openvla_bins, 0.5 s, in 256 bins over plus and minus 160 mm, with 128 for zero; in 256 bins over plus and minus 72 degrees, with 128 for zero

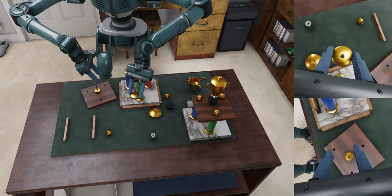R -244 -107 1151, 48 59 66, -1 75 -66, 42. L -52 -20 1034, -22 92 32, -91 -31 28, 41. Base. Camera 925, -1 -66 -76

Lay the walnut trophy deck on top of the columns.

117 133 129 128 126 123 98 129 89 128 128 128 128 71 128 128 128
